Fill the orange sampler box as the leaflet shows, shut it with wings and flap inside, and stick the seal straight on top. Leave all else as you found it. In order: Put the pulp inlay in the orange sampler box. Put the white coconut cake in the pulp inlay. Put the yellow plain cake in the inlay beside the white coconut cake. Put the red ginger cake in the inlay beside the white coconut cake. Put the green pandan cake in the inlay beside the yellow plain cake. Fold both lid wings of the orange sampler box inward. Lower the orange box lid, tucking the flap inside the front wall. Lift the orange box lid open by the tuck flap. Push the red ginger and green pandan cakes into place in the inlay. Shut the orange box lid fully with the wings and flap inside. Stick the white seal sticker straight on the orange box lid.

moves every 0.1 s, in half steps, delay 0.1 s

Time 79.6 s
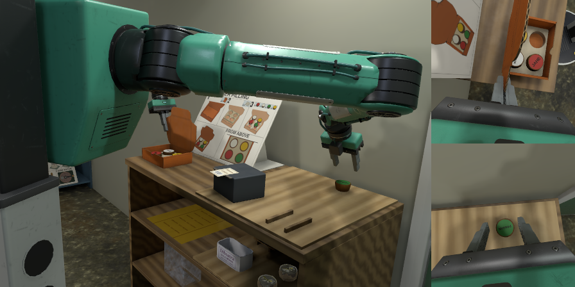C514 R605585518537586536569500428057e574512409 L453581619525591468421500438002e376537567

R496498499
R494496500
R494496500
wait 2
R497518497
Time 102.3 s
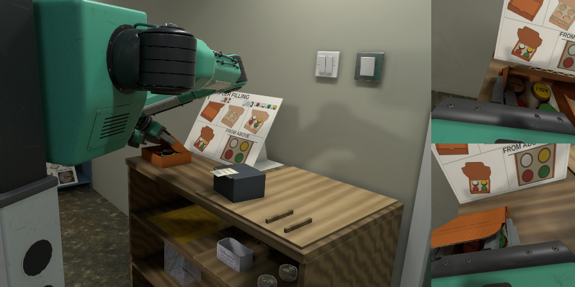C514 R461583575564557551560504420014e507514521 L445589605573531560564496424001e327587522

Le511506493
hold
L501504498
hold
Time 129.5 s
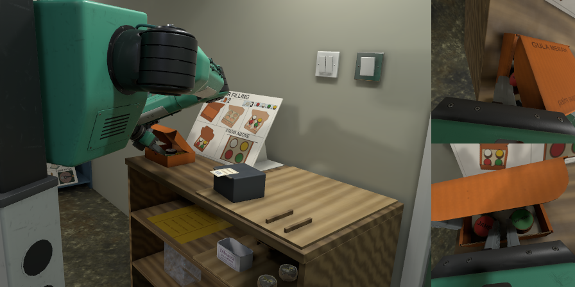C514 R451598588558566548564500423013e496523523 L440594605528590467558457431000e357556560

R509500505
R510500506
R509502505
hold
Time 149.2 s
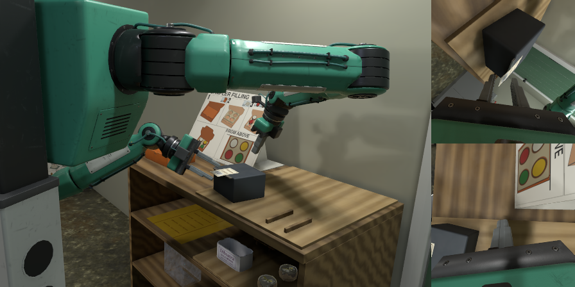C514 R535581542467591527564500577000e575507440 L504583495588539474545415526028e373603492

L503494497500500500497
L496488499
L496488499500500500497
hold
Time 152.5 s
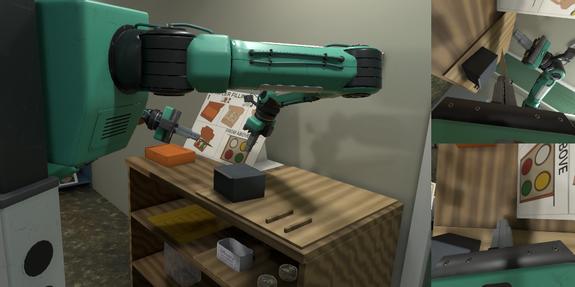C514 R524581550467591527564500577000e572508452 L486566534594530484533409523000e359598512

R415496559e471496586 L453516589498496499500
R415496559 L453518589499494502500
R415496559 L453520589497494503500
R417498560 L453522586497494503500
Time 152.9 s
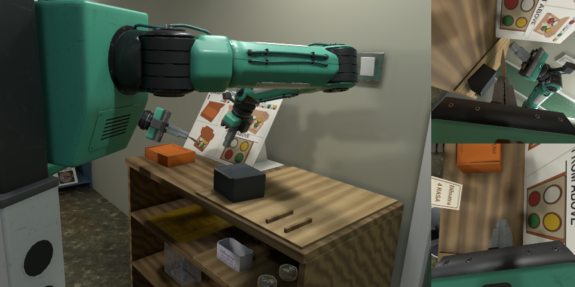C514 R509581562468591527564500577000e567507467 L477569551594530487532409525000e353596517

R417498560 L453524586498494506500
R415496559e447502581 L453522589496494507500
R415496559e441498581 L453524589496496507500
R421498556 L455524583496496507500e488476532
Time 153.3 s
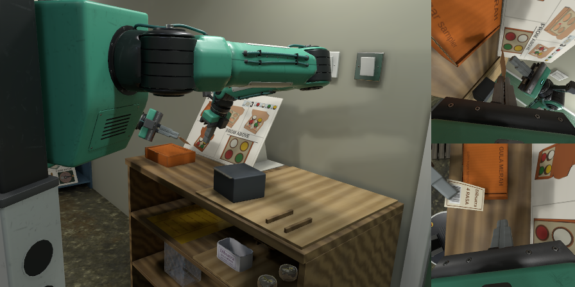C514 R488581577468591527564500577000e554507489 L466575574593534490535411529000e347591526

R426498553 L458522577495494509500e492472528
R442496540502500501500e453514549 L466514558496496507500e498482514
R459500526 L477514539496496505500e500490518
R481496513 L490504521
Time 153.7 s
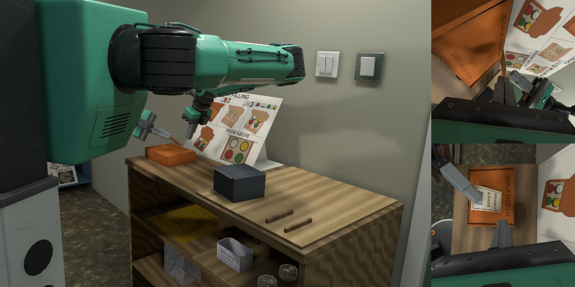C514 R474581588467591527564501577000e544508500 L458580589592538491539414534000e345587530

hold
hold
hold
hold
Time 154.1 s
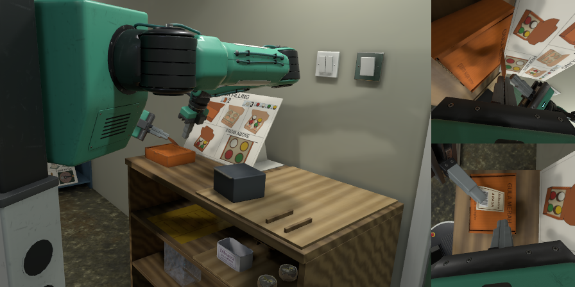C514 R472581589467590527564500577000e543508500 L457581591592539492539415534000e345586531

R498498499
L503498497
hold
L503496497
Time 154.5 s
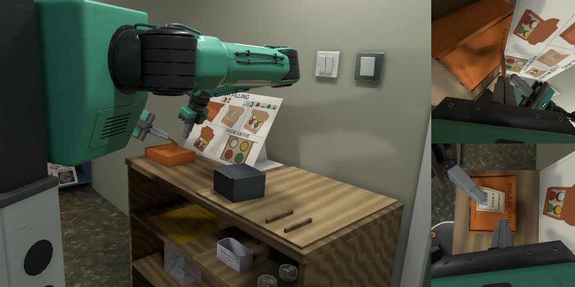C514 R472581589467590527564500577000e543508500 L457581591592539492539415534000e345587531

hold
hold
hold
L498510499502496501500
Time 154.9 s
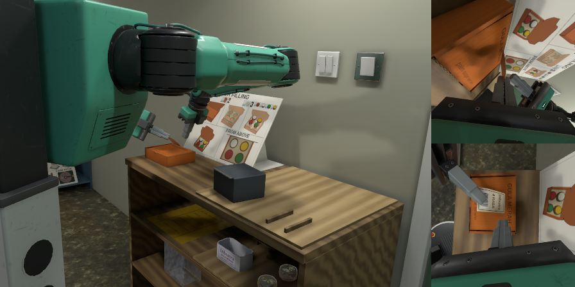C514 R472581589467590527564500577000e543508500 L458580591592539492539415534000e345586531

R497500500 L497520500502492501500
R482512511 L495522496503494500500
R466524524500498500500 L492520493505498497500
R457532532 L489522491504500495500
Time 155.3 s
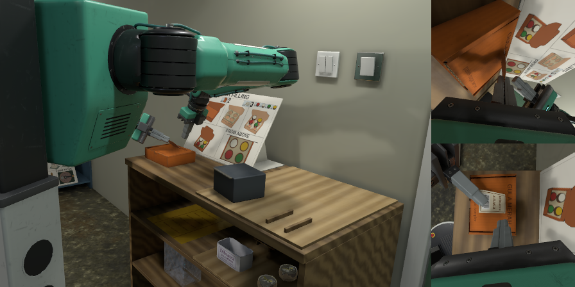C514 R470583591467590527564500577000e539511504 L457584590592539496538414534000e344589527

R457534532 L488518490504500495500
R469532521501500498500 L491518489505500494500
R485528508 L495518490505500494500
R497526500 L498510493
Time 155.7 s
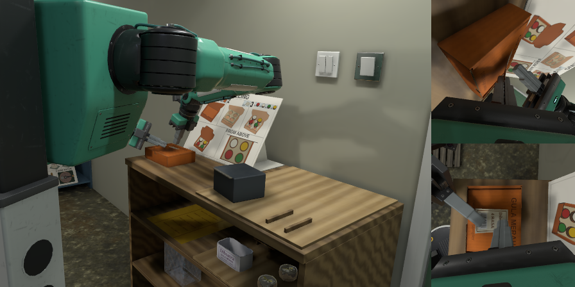C514 R463590597467591526563500577000e532515508 L455589589593536497535412532000e342590524

R500526497
R500514497
hold
hold
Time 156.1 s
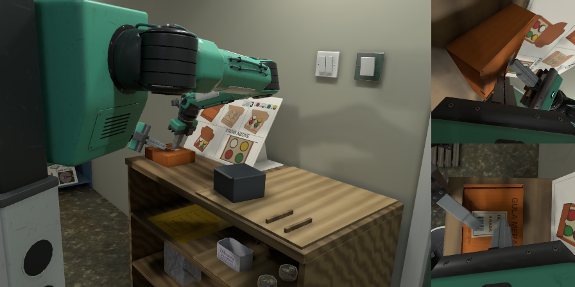C514 R462594597467591527563500577000e531517509 L455590588594535498534411531000e342591522

L500494497500500500510
L500490497500500500509
hold
L494496498500502500500
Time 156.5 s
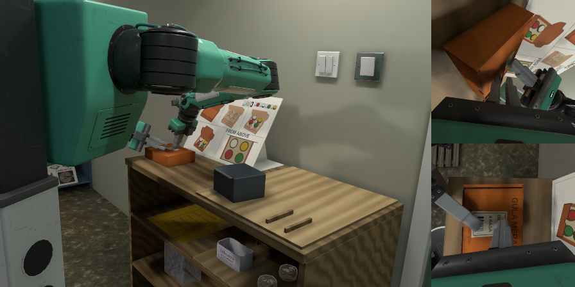C514 R462594597467591527563500577000e531517509 L455589588594535498534411531009e342591522

L480496499
L466494500
L455488501
L448478500500500500540
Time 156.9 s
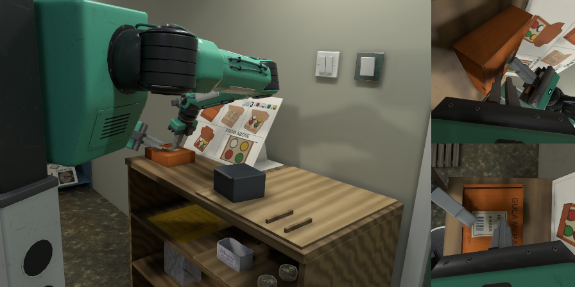C514 R462594597467591527563500577000e531517509 L451589588594535497534411530009e338590522

L436460501500500500540e459488496
L428440501500500500538e453482499
R498498496 L425430502
R495490493 L429430500
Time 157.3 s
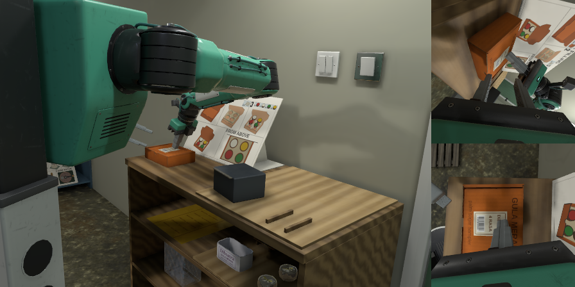C514 R462594597467591527563500577000e531517509 L437581589594535498534411530050e329588521

R482486482 L443442499
R471490472 L460458497
R479504479 L481478497
R494516492 L494490498
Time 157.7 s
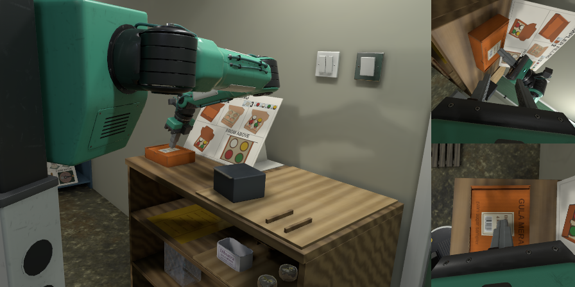C514 R458593593468591527563500577000e531515509 L424568589594535497534411530050e318582522

R503514497 L501498498
R503504497
R501496496
R497488492
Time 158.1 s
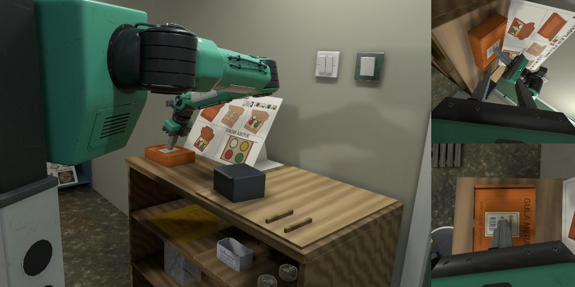C514 R457594593467591527563500577000e531516509 L423568589594535497534411531050e318582522

R483486483
R472492474
R480506480
R494514492
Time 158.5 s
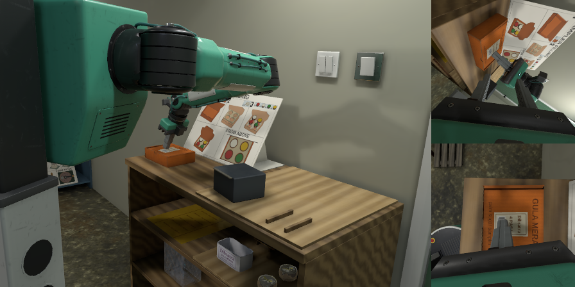C514 R453593590468591527563500577000e531515509 L423568589594535497534411531050e318582522

R501512498
R503500497
R503478497e503482500
R507448492500500500540
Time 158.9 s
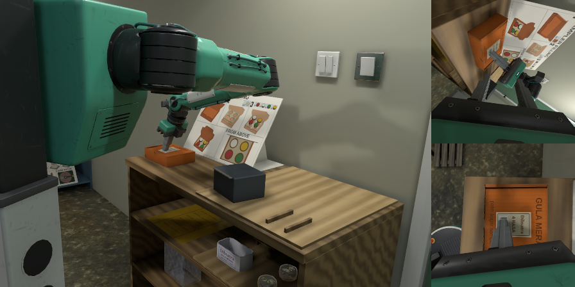C514 R453594589468591527563500577000e531516509 L423568589594535497534411531050e318582522

R523422480500500500540
R541414464500500500540
R551414456500500500521
R551420456
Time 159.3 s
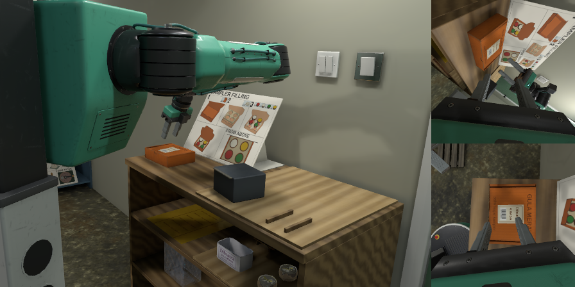C514 R459578584468591527564499577051e538506505 L423568589594535497534411531050e318583522

R540438466
R528454477
R515476486
hold
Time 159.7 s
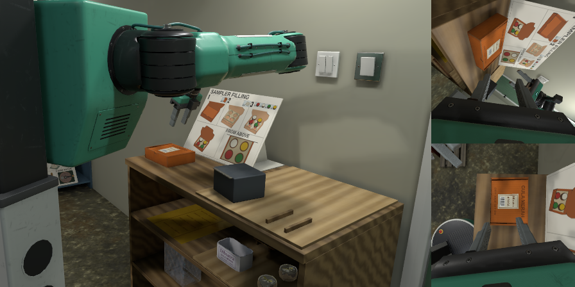C514 R467565578468591527563500577050e547498496 L423568589594535497534411531050e318583522

hold
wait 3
R503500497
hold
hold
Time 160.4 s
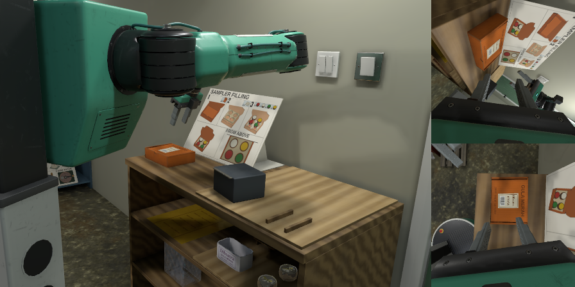C514 R467566578468591527563500577050e547498496 L423568589594535497534411531050e318583522

hold
hold
hold
hold
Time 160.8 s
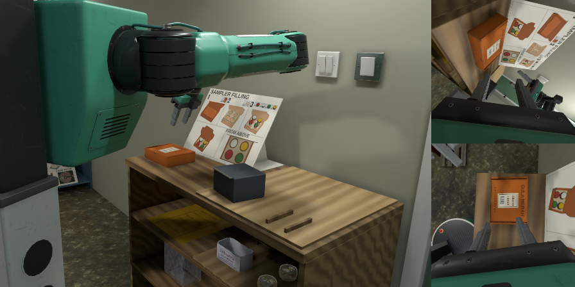C514 R467566578468591527563500577050e547498496 L423568589594535497534411531050e318583522

hold
hold
hold
hold
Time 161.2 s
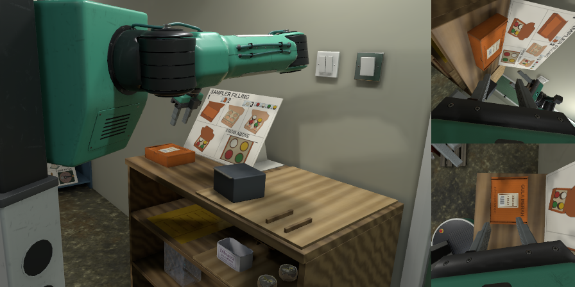C514 R467566578468591527563500577050e547498496 L423568589594535497534411531050e318583522

done
